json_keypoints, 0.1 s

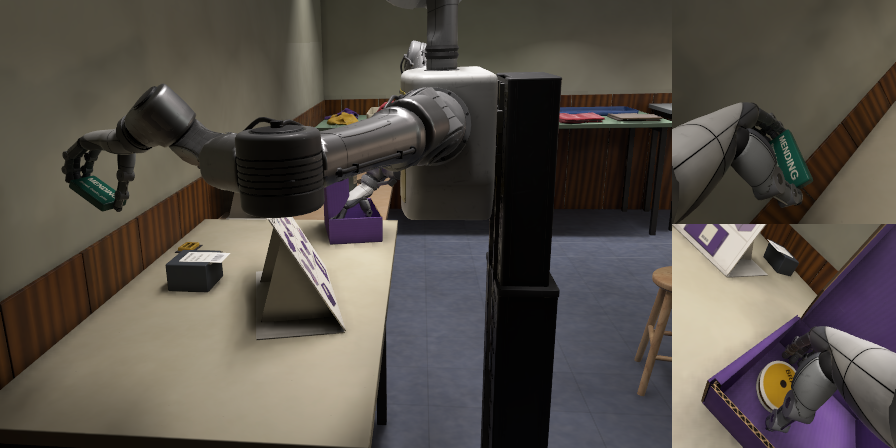R 304 -620 806, 0 0 -100, 90 44 0, 89, tips 10 -2 134, 25 104 135, 6 104 135, -11 104 131. L 663 258 1144, 39 -16 -91, -84 34 -42, 85, tips 10 0 134, 25 -101 136, 7 -102 135, -11 -102 131. Base. Camera 92 1309 1385, 13 -95 -28, -99 -13 -3
{"right": {"points": [303.8, -620.4, 926.3, 254.6, -644.6, 806.4, 352.5, -596.1, 806.2], "thumb": [10.1, -1.6, 133.8], "index": [24.5, 104.0, 135.4], "middle": [6.4, 103.7, 135.3], "ring": [-11.1, 103.9, 131.2]}, "left": {"points": [616.5, 276.8, 1252.6, 619.1, 276.2, 1121.6, 707.5, 240.1, 1165.8], "thumb": [10.3, -0.2, 133.8], "index": [24.9, -101.4, 136.0], "middle": [6.5, -101.8, 135.3], "ring": [-11.0, -101.8, 131.1]}, "base": [0.0, 0.0, 0.000]}

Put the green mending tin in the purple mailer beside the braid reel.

{"right": {"points": [303.5, -622.6, 958.5, 254.2, -646.8, 838.5, 352.3, -598.2, 838.4], "thumb": [9.7, -1.6, 133.7], "index": [24.5, 104.5, 135.3], "middle": [6.4, 104.2, 135.3], "ring": [-11.1, 104.1, 131.2]}, "left": {"points": [616.3, 276.9, 1252.8, 625.3, 273.6, 1125.0, 701.1, 242.8, 1162.9], "thumb": [7.4, -18.4, 134.0], "index": [24.7, -93.7, 136.7], "middle": [6.4, -95.8, 135.2], "ring": [-10.8, -99.0, 131.5]}}
